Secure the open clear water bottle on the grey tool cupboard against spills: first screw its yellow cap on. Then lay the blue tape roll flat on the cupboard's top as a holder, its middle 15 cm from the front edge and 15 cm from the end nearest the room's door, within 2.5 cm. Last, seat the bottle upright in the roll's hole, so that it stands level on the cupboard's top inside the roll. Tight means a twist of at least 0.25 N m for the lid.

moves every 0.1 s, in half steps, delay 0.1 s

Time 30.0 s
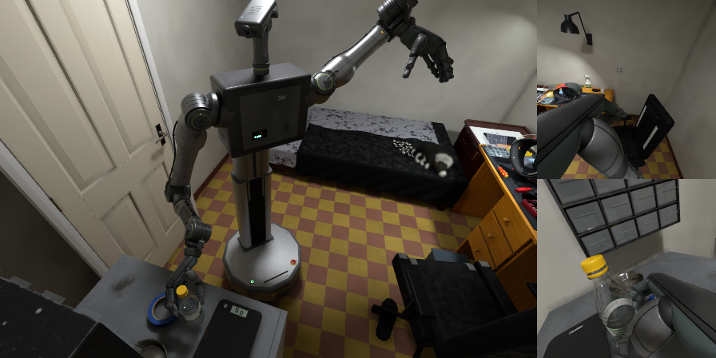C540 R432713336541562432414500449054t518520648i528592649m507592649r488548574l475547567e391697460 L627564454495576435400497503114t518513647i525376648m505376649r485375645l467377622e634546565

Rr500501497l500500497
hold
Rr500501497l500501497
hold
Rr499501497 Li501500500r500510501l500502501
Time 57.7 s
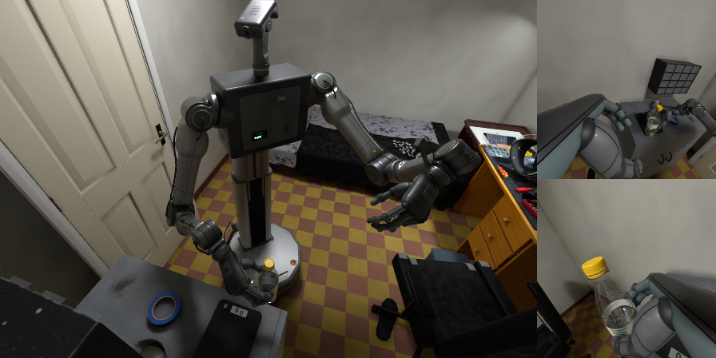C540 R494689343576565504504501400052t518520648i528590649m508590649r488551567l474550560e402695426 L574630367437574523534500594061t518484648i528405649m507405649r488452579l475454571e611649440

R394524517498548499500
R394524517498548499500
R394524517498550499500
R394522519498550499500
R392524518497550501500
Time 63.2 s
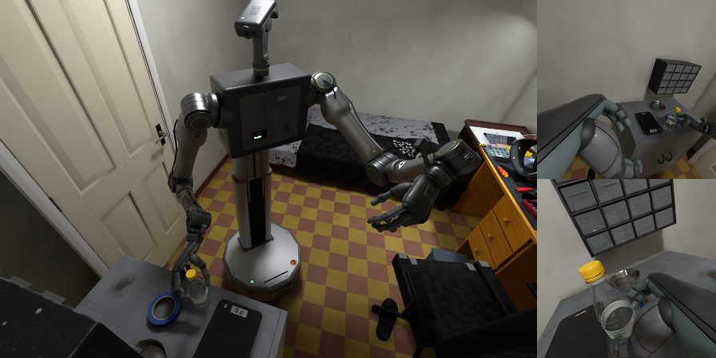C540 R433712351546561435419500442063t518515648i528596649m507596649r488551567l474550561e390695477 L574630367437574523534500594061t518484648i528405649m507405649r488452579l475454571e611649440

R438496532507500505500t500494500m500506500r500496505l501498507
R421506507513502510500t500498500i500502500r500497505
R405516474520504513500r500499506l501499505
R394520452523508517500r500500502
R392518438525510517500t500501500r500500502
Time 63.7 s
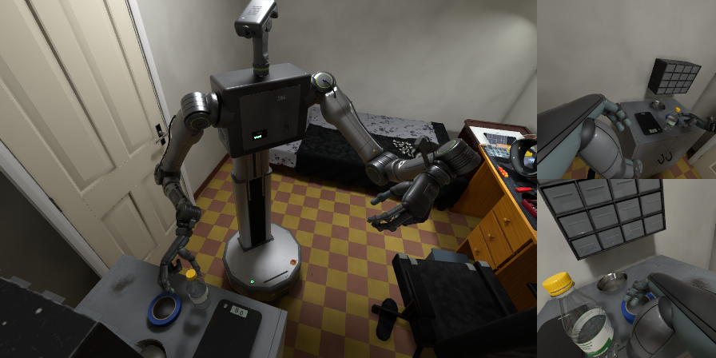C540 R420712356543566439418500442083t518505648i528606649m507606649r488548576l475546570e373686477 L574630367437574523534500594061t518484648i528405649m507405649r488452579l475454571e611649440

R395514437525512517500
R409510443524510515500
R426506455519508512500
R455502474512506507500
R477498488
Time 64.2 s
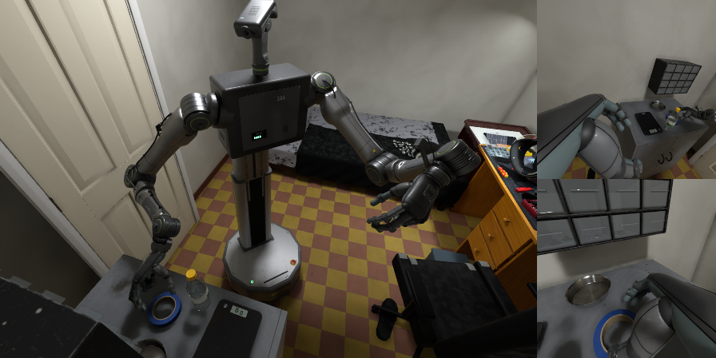C540 R399717344531580449415500448082t518506648i528606649m507606649r488547578l475546571e355672456 L574630367437574523534500594061t518484648i528405649m507405649r488452579l475454571e611649440

hold
hold
R500498504499500502500
hold
hold
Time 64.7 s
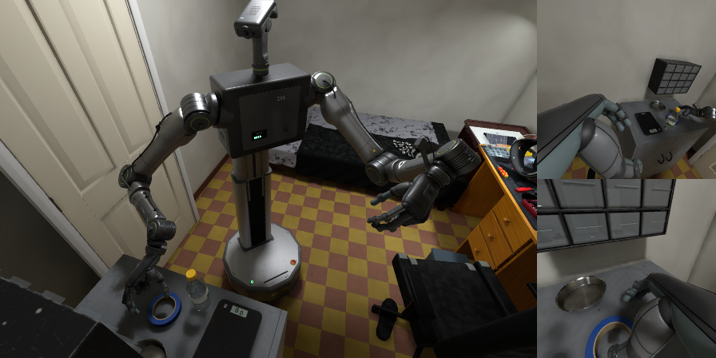C540 R396717342529582451414500449082t518506648i528606649m507606649r488547578l475546571e354670453 L574630367437574523534500594061t518484648i528405649m507405649r488452579l475454571e612649440

hold
hold
hold
R503498503
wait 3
R495508491t500501500i500499500m500498500
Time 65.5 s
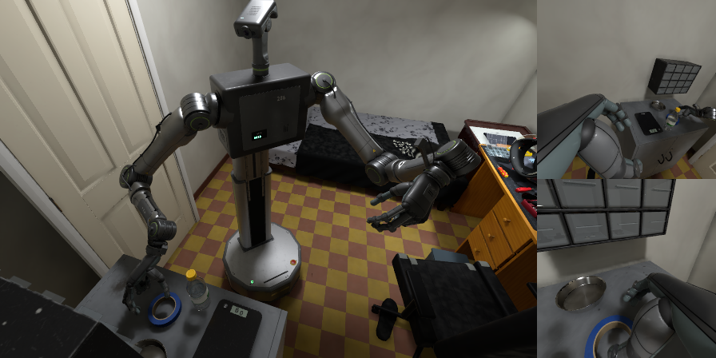C540 R396717342529582450414500449082t518506648i528606649m507606649r488547578l475546571e354670454 L574630367437574523534500594061t518484648i528405649m507405649r488452579l475454571e612649440

R490522478t500505500i500495500m500495500
R485532469t500508500i500492500m500491500
R487536470501498498500t500510500i500490500m500490500
R490534478t500511500i500489500m500489500
R494532489t500510500i500489500m500489500
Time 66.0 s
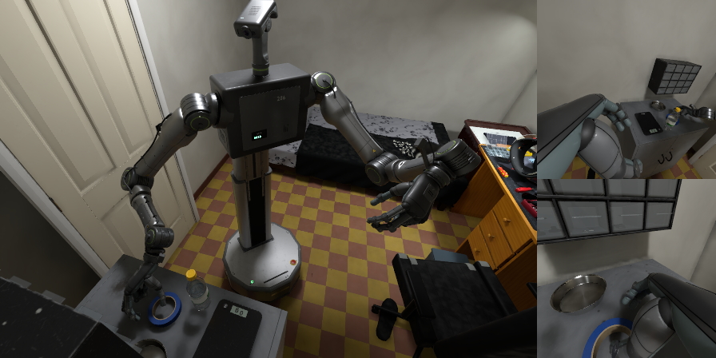C540 R394723337530582451414500449064t518515648i528596649m507596649r488547578l475546571e356672452 L574630367437574523534500594061t518484648i528405649m507405649r488452579l475454571e612649440

R497532497t500510500i500489500m500489500
R499528502t500509500i500489500m500489500
R501520503t500509500i500494500m500495500
Rt500503500i500496500m500496500
Rt500504500i500498500
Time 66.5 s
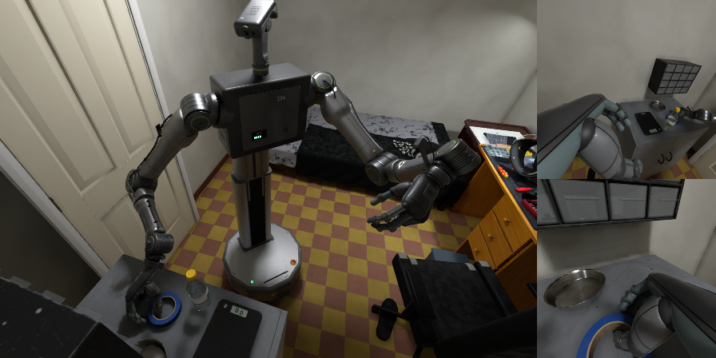C540 R393729336530582451414501448035t518529648i528581649m507581649r488547578l475546571e359675452 L574630367437574523534500594061t518484648i528405649m507405649r488452579l475454571e612649440

Rt500502499i500497499
Rt500508498i499495499m500496499r500501498l500501498
Rt500501500i499500500m500499500r500500501l500501500
Rt500501500i500498500m500498500r500500501l500500501
Rt500501501i501497501m500496501
Rt500503500
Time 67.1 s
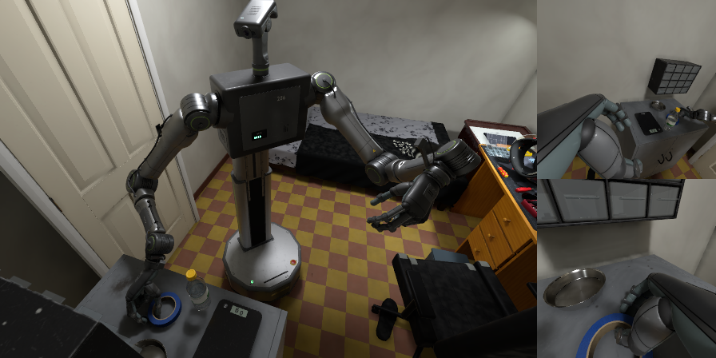C540 R393729336530582451414500448027t518533648i528577649m507578649r488548579l475547571e359676452 L574630367437574523534500594061t518484648i528405649m507405649r488452579l475454571e612649440

Rt500504500i500495500m500495500
Rt499504500i500493500m500495500
Ri500494500m500495500
Rt500503500i500494500m500495500
Rt500499500i499499499m500495500
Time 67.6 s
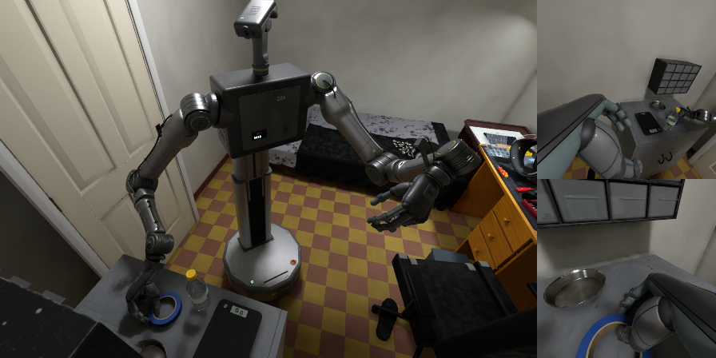C540 R393729336530582451414500448015t518537648i529570650m507570649r488548579l474546571e359676452 L574630367437574523534500594061t518484648i528405649m507405649r488452579l475454571e612649440

Rm500495500
Rt500502499i499497499m500499499
Rt501513497i499492498m500497498r500500498l500500498
Rt502522494i499488497m499493496r500500496l501500497
Rt502519495i498490497
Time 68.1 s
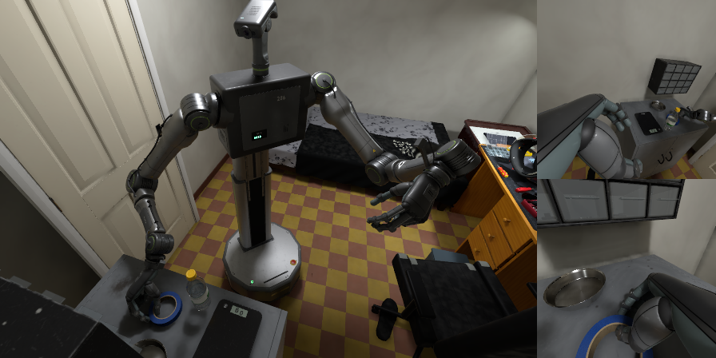C540 R393729336530582451414501448012t518538648i528567649m508568649r488548578l474546570e359676452 L574630367437574523534500594061t518484648i528405649m507405649r488452579l475454571e612649440

Rr500500496l501501497
Rr500500497l501501497
Rr500500497l501501497
Rr500500497l500501497
hold
Rr500501497l500500497
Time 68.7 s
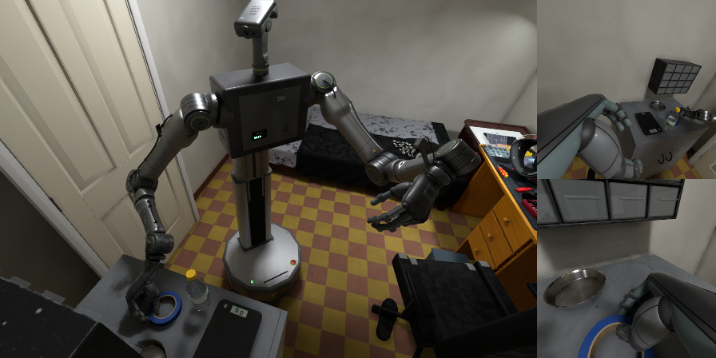C540 R393729336530582451414500448011t518539648i528567650m507568649r489548571l475548564e359676452 L574630367437574523534500594061t518484648i528405649m507405649r488452579l475454571e612649440

hold
R498496504t502517495r499501497l500501497
R494486504
R484474506497502501500
R461466516497506501500r500502499l500501499
R432466525496508500500
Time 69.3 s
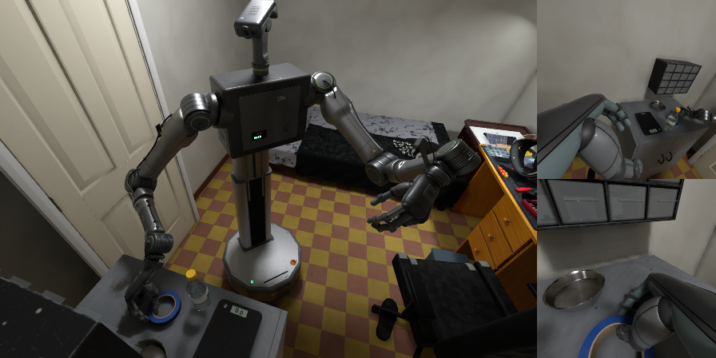C540 R392728336530582451414500448011t517538648i528567650m507568649r488549567l474549561e358674452 L574630367437574523534500594061t518484648i528405649m507405649r488452579l475454571e612649440

R409476534498510499500
R396486540500510500500t504519494i499490496r500501499
R390492542500512500500t504521493i498489496m500491496
R388496541501512503500t504523492i498488495m500490495
R388496541501512503500t504524491i497487495
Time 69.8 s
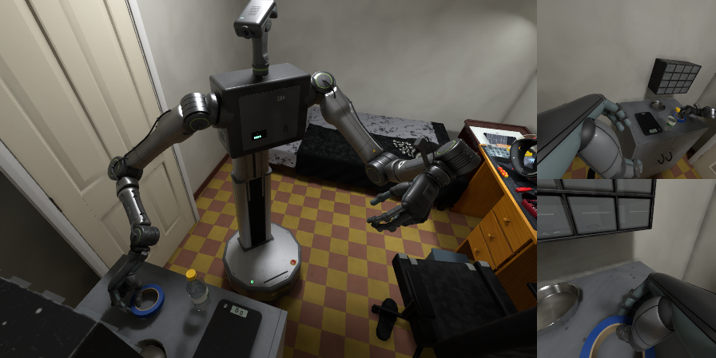C540 R374724342526581448411500454011t517538648i528566649m507568649r488551566l474550560e345659456 L574630367437574523534500594061t518484648i528405649m507405649r488452579l475454571e612649440

R393498541501512503500
R404506539502510501500
R422518534501510498500
R446524524501508498500
R467526516
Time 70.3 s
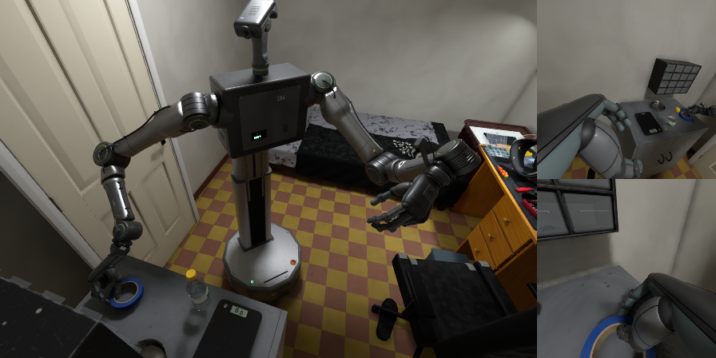C540 R353725349522582447408499461010t517539648i528566649m508568649r488551566l474550560e336645459 L574630367437574523534500594061t518484648i528405649m507405649r488452579l475454571e612649440

R485516509500504500500t505524492
hold
hold
hold
Rt504518494i498490496m499492496
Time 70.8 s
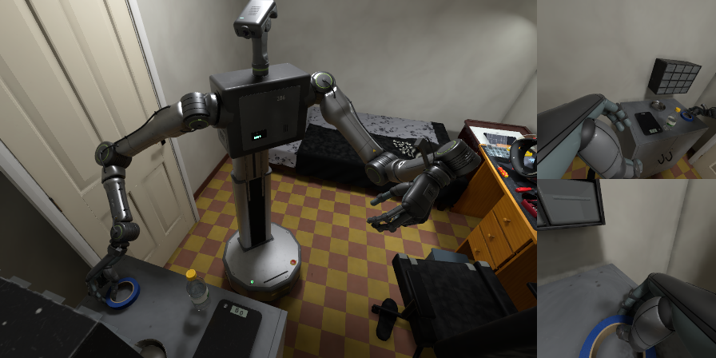C540 R348729351521582446407500464010t517539648i528567649m508568649r488551566l474550560e337646461 L574630367437574523534500594061t518484648i528405649m507405649r488452579l475454571e612649440

R501496503t501506499i499496499m500497499
Rt500499500i500501500m500501500
R499490502
R499478502i500501500m500501500
R499460502t500500499i500501500m500501500
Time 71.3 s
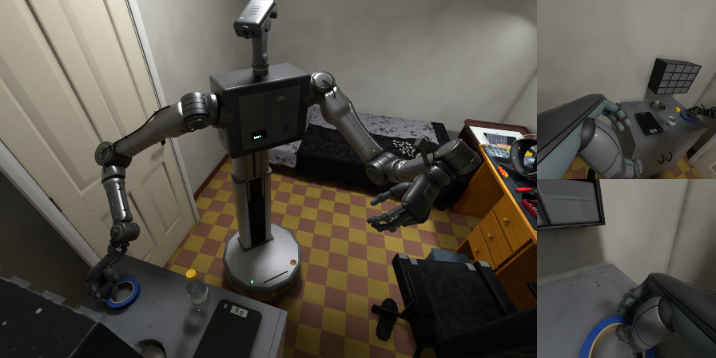C540 R348729351521582446407500464014t517537648i528568650m508569649r488551566l474550560e337646461 L574630367437574523534500594061t518484648i528405649m507405649r488452579l475454571e612649440

R505444504t500498500i500503500m500503500
R515434505t501494500i500508500m500509500r500499502l501498502
R551438509497498501500t501491500i500512499m500512499r500499504l500498503
R586448513496498500500t501490500i500513500m500512500r500498508l501498507
R614464519493496501500t500490500i500512500m500510500r500500506l500500505
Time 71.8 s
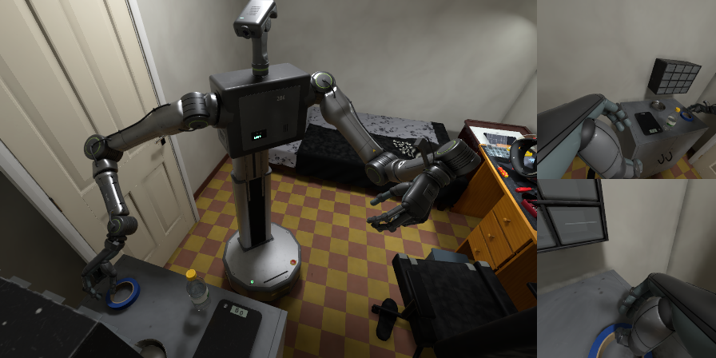C540 R350719351521582446407500464028t518531648i528576649m508578649r488550568l474548562e332635458 L574630367437574523534500594061t518484648i528405649m507405649r488452579l475454571e612649440

R628478521491498500500t500489500i500511500m500510500r500499503l500499503
R631490524491498500500t500489500i500511500m500510500r500500502l500500502
R635494526492498499500t500489500i500511500m500511500r500500502
R635494526t500489500i500511500m500511500r500500502l501500502
R635494526494498498500t500488500i500511500m500511500r500500502l500500502
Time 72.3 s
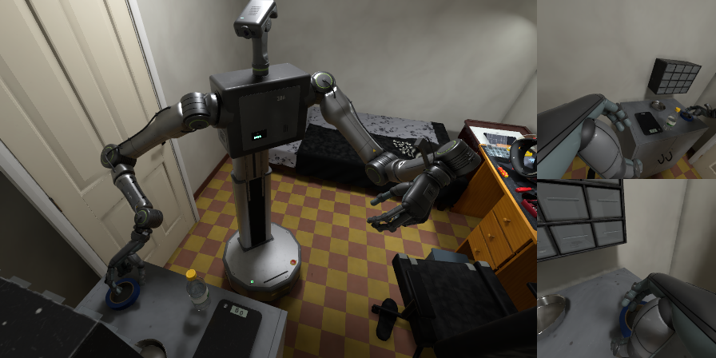C540 R375714355521579442407497463061t518515648i528594649m508594649r489549575l474547568e341653464 L574630367437574523534500594061t518484648i528405649m507405649r488452579l475454571e612649440

R633492525494500498500t500488500i500511500m500511500r500500502l500500502
R633490525i500508500m500508500r500500502l500500502
R633486525497502497500t500497500r500499502
R633486525l501499501
R630484526500502496500t500501500
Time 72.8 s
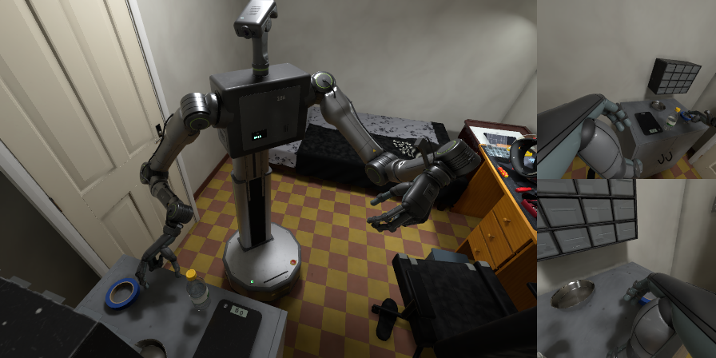C540 R403712360521577440407497463091t518500648i528609649m508609649r489549578l474547571e368682473 L574630367437574523534500594061t518484648i528405649m507405649r488452579l475454571e612649440

R625482524
R605484519500500496500
R581486515502500496500
R547492512
hold
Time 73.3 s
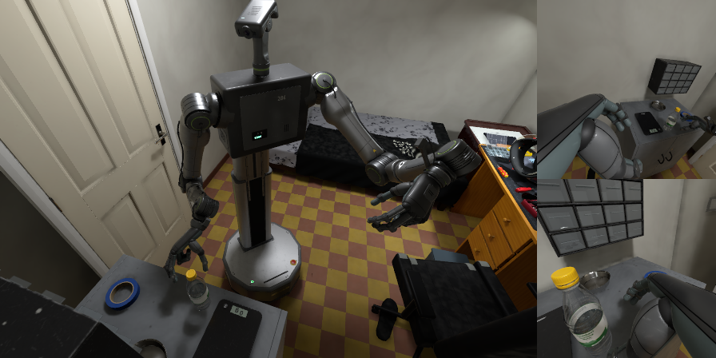C540 R427709365522577440407499464090t518501648i528609649m508609649r489548579l475546571e404700479 L575630367437574523534500594061t518484648i528405649m507405649r488452579l475454571e611649440

hold
hold
hold
hold
hold
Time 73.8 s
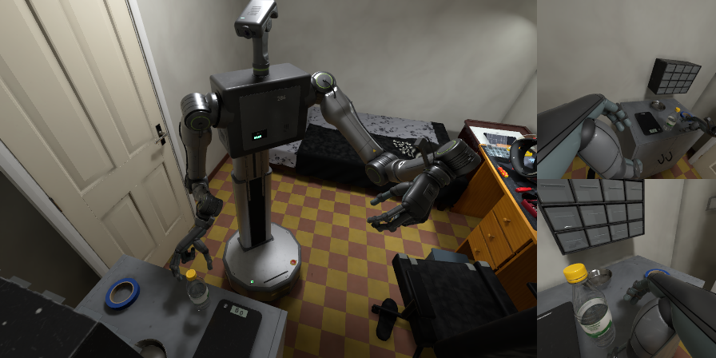C540 R430709365523577440407500464090t518501648i528609649m508609649r489548579l475546571e408701480 L574630367437574523534500594061t518484648i528405649m507405649r488452579l475454571e611649440

hold
R497498501
hold
hold
hold
hold
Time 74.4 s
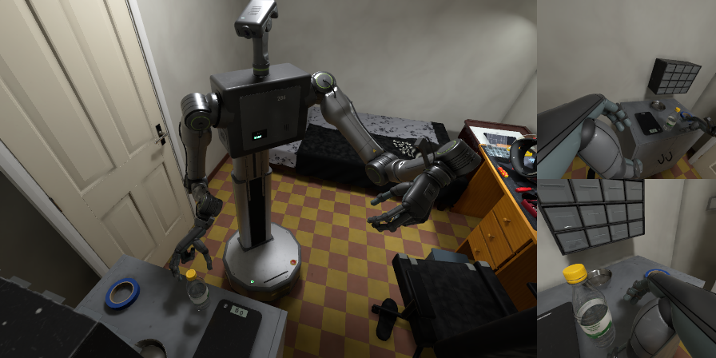C540 R429709365523577440407500464090t518501648i528609649m508609649r489548579l475546571e408701480 L574630367437574523534500594061t518484648i528405649m507405649r488452579l475454571e611649440

R508504482t500505500i500498500m500496500
R512510462498500499500t500506500i500496500m500495500
R519514447t500506500m500495500
R518514444t500505500i500496500m500495500
R517512451i500496500
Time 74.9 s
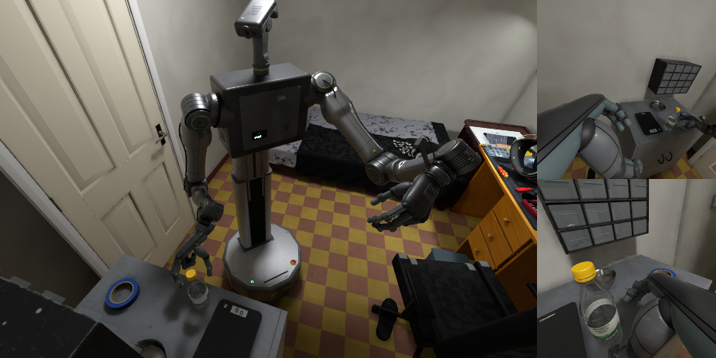C540 R432711359523576440407500464080t518507648i528605649m508604649r489548579l475546571e408702475 L574630367437574523534500594061t518484648i528405649m507405649r488452579l475454571e611649440

R514510458i500496500
R513506464t500506500i500498500m500497500r500500499l500500499
R514506469t500501500m499500500r499500500l500501500
R510502478l500501500
Rm500501500l500500501
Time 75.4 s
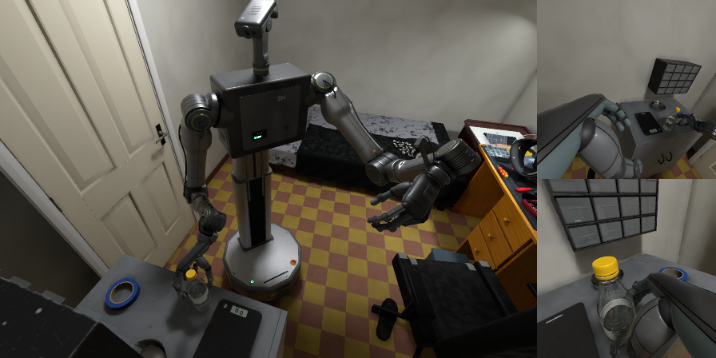C540 R435713350523576440407500464071t518512648i528602649m507600649r488548578l475547571e410703465 L574630367437574523534500594061t518484648i528405649m507405649r488452579l475454571e611649440

Rl500499500
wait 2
R501500503t500504500i500497500m500497500
R504500502t500505500i500496500m500495500
Rt500505500i500496500m500495500
R502498501t500505500i500495500m500495500
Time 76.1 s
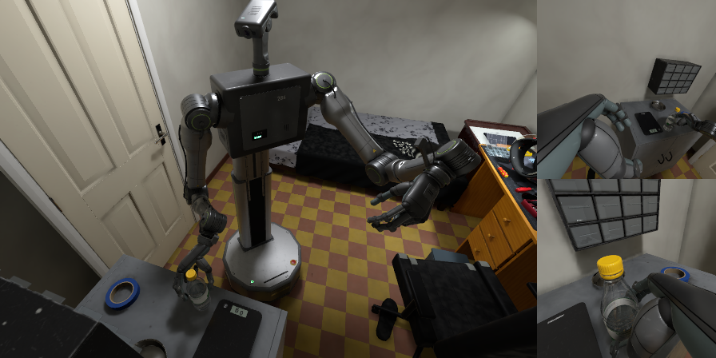C540 R435713349523576440407500464068t518514648i528599649m508599649r488548579l474546571e411703463 L574630367437574523534500594061t518484648i528405649m507405649r488452579l475454571e611649440

Rt500504500i500495500m500495500
Rt500499500i500495500m500495500
Ri500495500m499500500
Ri500495500m500501500
Ri500498500
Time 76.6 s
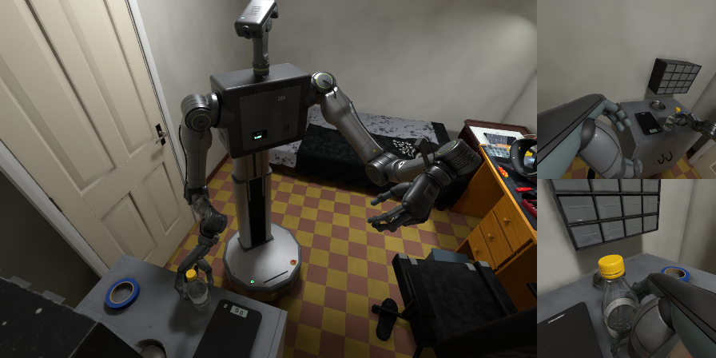C540 R436713349523576440407500464060t518515648i528592650m507593649r488548579l474546571e411703463 L574630367437574523534500594061t518484648i528405649m507405649r488452579l475454571e611649440

Rt501506500i500498500m500496500r500500499
R498492504t501512499i500496499m500494499r500500497l501501497
R494480504498500499500t501516499i499494499m500492499r500500496
R481460503496500498500t501514499l501501497
R465438505494500498500t502514499i499492499m500492498r500500497l501501497
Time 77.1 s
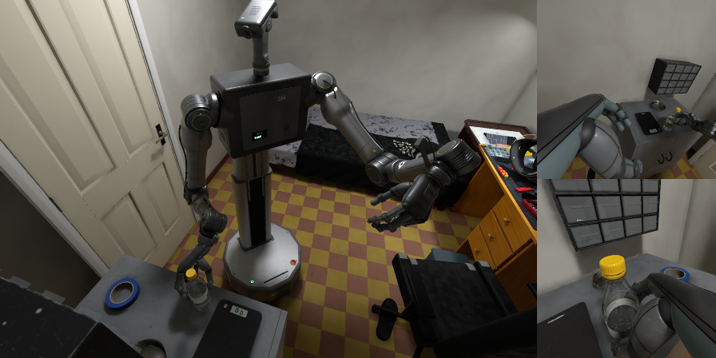C540 R435713349523576440407500464057t517517648i528591649m507592649r488548576l475547569e411703463 L574630367437574523534500594061t518484648i528405649m507405649r488452579l475454571e611649440

R438432508494502498500r500500497l501501497
R407446512494504498500r500501497
R385470513496506500500r500501497l500500497
R374488515497506501500
R371498516499506502500t501513498r500501497l500501497
